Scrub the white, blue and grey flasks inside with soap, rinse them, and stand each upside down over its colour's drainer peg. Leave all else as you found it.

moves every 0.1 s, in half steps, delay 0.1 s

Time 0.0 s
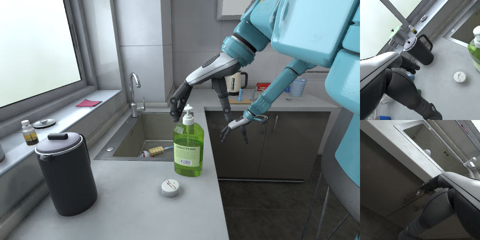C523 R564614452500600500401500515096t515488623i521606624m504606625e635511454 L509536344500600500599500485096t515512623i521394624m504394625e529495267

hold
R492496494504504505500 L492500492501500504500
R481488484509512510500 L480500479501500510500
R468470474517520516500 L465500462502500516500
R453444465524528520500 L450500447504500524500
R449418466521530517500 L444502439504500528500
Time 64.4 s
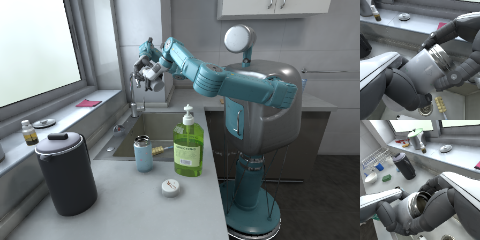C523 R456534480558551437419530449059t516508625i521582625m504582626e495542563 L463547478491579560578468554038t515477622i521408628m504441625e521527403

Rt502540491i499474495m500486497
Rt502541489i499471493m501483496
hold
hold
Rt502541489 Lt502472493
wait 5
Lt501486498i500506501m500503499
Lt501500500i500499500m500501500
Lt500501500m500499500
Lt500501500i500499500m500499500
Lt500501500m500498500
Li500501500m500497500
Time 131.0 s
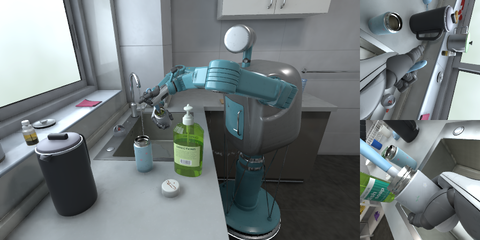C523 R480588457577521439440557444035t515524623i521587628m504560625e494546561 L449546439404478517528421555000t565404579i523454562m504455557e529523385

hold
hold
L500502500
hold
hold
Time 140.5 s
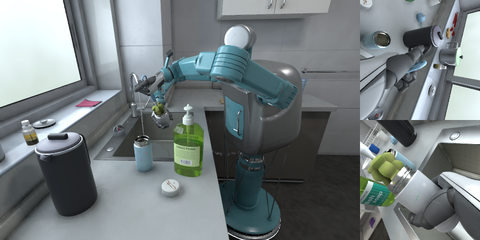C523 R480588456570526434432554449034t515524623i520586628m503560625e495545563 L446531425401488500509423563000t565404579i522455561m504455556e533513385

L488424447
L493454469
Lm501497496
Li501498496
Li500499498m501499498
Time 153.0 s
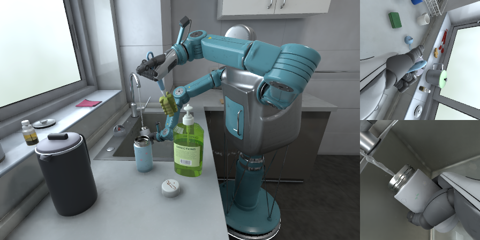C523 R432642509404528493505540592026t518525622i520572624m504560627e497577537 L460511385401488500509423563000t565404579i523455561m505456556e562513358

hold
Rt499540485i501492499
hold
hold
hold
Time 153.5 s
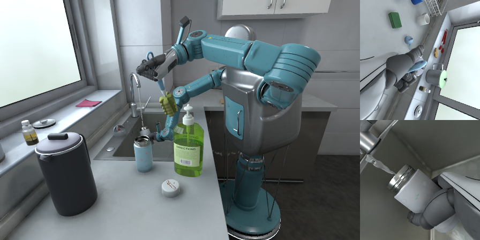C523 R432642509404528493505540592026t517525622i521572624m504560627e497577537 L460511385401488500509423563000t565404579i523455561m505456556e562513358

hold
hold
hold
hold
hold
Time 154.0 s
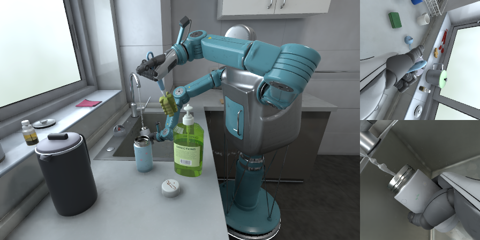C523 R432642509404528493505540592026t517525622i521572624m504560627e497577537 L460511385401488500509423563000t565404579i523455561m505456556e562513358

hold
hold
hold
hold
Rt502540485i500493500
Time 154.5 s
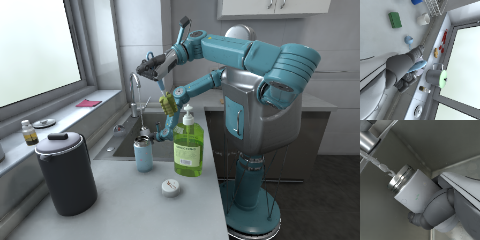C523 R432642509404528493505540592026t517525622i521572624m504560627e497577537 L460511385401488500509423563000t565404579i523455561m505456556e562513358

hold
hold
Rt503540485i500491498m501476490
hold
R503498497
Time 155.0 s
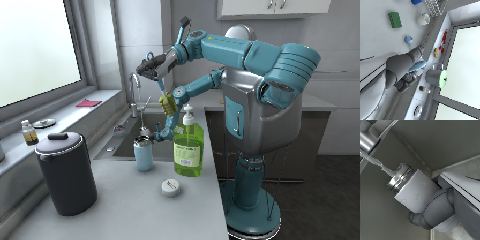C523 R432642509404528493505540592026t517525622i521573625m504560627e497577537 L460511385401488500509423563000t565404579i523455561m505456556e562513358

R516498483
R533498468496502499500
R540496458474504505500
R540492456452508513500
R525488464434512516500
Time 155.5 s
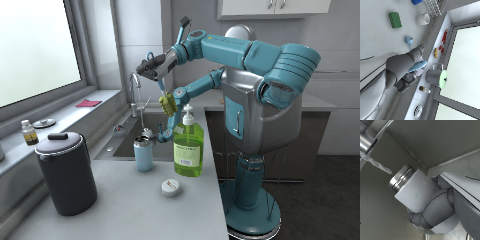C523 R438642503404526492505547588025t519525622i520572624m503560627e498578536 L460511385401488500509423563000t565404579i523455561m505456556e562513358

R512486470424516517500
R502482477417516516500e501500543
R500480479415516517500
R497476482415516515500
R499478482416516513500
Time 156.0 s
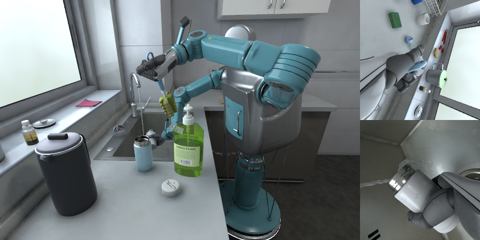C523 R441637495400505496503593537025t519526622i520572624m503560627e499579545 L460511385401489500509423563000t565404579i523455561m505456556e562513358

R499476482416516511500
R500474479415516509500
R498472478416516504500
R498472478416514502500e521516532
R496470476416514502500e523518529
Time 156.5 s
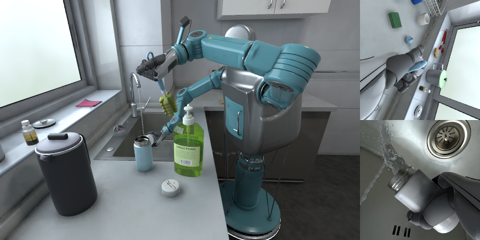C523 R441630491401498512494592461025t519526622i520572624m503560627e504584557 L460511385401488500509423563000t565404579i523455561m505456556e562513358

R494470477415514499500e525524524
R492470477420514495500e526526518
R492470479426512495500e524524512
R494476485441508497500e519520509
R495484491458504497500
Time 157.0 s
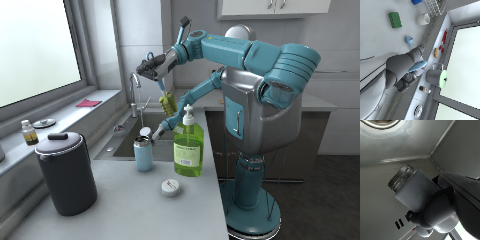C523 R439623485403513522485541410025t520526622i520572624m503560627e510590562 L460511385401488500509423563000t565404579i523455561m505456556e562513358

R496492495479502498500
hold
hold
hold
hold
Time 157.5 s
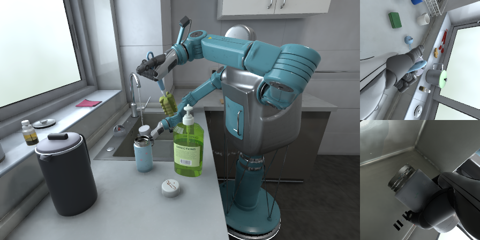C523 R438621484404518521484523404025t520525622i520572624m503560627e512592563 L460511385401488500509423563000t565404579i523455561m505456556e562513358

hold
hold
hold
hold
hold
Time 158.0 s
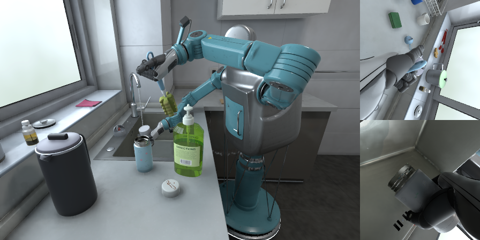C523 R438621484404518521484524404025t520525622i520572624m503560627e512592563 L460511385401488500509423563000t565404579i523455561m505456556e562513358

hold
hold
hold
hold
hold
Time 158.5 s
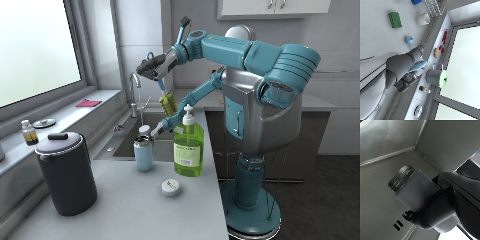C523 R438621484404518521484524404025t520525622i520572624m503560627e512592563 L460511385401488500509423563000t565404579i523455561m505456556e562513358

hold
hold
hold
hold
Rt499539485i500492500
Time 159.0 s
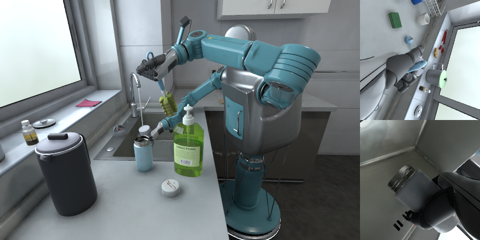C523 R438621484404518521484524404025t520525622i520572624m503560627e512592563 L460511385401488500509423563000t565404579i523455561m505456556e562513358

hold
hold
R510476499498500494500
R523450500499500488500
R534420501502502483500
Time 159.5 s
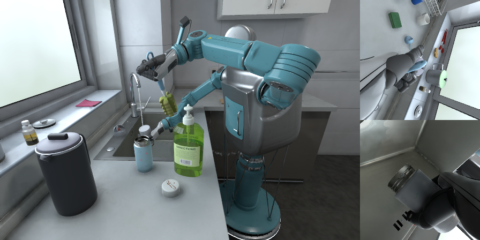C523 R439620484404520521484524404026t519525622i520573625m503559627e512591563 L460511385401489500509423563000t565404579i523455561m505456556e562513358

R544402500502502477500
R552388502501500473500
R559384504501498473500e465434508
R560384506501498473500e465430501
R560384508499498473500e467430494
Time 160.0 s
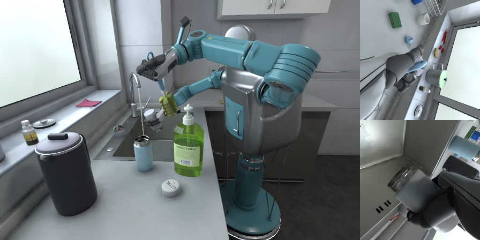C523 R451595484410538521490527404026t519525622i520573625m503559627e504578567 L460511385401488500509423563000t565404579i523455561m505456556e562513358

R563384510499496475500
R564386514499496475500
R566388515497494476500
R569390518496492478500
R570392522495490481500
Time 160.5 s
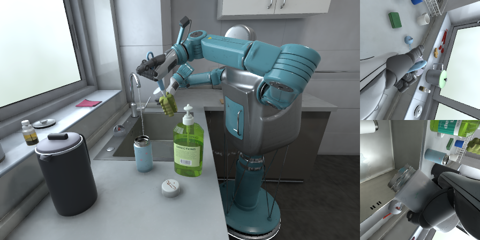C523 R468566487420557516500527404026t519525622i520573625m503559627e497560565 L460511385401488500509423563000t565404579i523455561m505456556e562513358

R573394525495490481500i501490498m502478491e492426502
R578400528493488483500e505414517
R581404532491486488500e513420523
R587408536489486491500i499493500m499477491e518430528
R588414540489484491500e527434538
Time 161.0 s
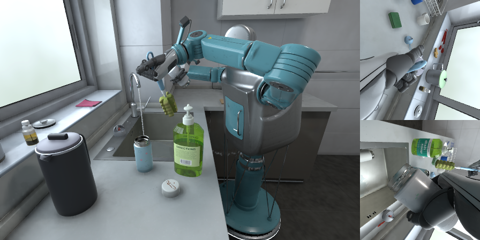C523 R489539493427568504514521403025t519525622i522571624m507560627e497540568 L460511385401488500509423563000t565404579i523455561m505456556e562513358

R592418541488484493500e531438539
R595424544486482495500
R598430548485480500500i501490499
R603436549486480502500
R607444549486480502500
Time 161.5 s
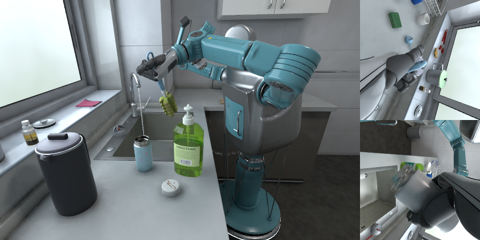C523 R513519504430570484531509405026t519525622i520573625m503560627e505526577 L460511385401488500509423563000t565404579i523455561m505456556e562513358

R609454551484478502500
R612464552485476504500
R616472551483474507500
R620480550482472509500e526478518
R618488551482470509500e522478511
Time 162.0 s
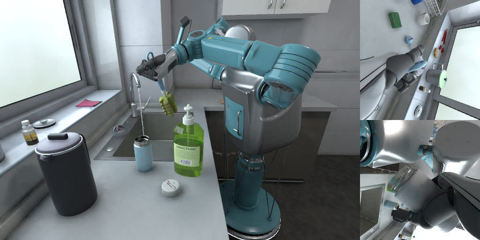C523 R543508516432562461549499413026t519525622i520573625m503560627e513518584 L460511385401488500509423563000t565404579i523455561m505456556e562513358

R618496553482466509500e519482509
R616502553480464510500
R615510556478462510500
R613516558477460508500
R611524563477458508500
